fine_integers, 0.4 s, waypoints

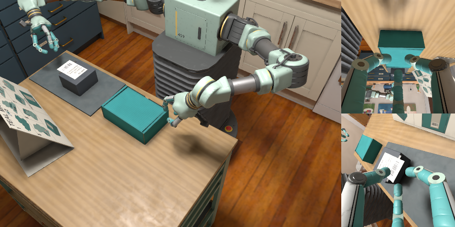R 491 -478 146, 34 77 -53, 0 -57 -82, 33, tips 0 -25 147, 21 12 146, -22 13 147. L 495 179 155, 0 -58 -82, 87 41 -29, 30, tips 0 23 146, 20 -11 146, -20 -11 147. Base. Camera 1082 609 1031, -51 -38 -77, -58 81 -1
49094,-47833,14565,-21501,1939,-3803,3336,0,-2477,14674,2118,1208,14645,-2151,1252,14694,49497,17931,15521,13709,23697,-7512,2958,0,2270,14622,2018,-1117,14645,-1970,-1109,14663,0,0,0

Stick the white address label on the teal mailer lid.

49001,-43523,8520,-21495,1857,-3740,3306,0,-2477,14679,2151,1225,14660,-2160,1265,14702,49473,17922,15493,13706,23688,-7516,3003,0,2349,14634,2067,-1178,14711,-1983,-1135,14685,1,0,2
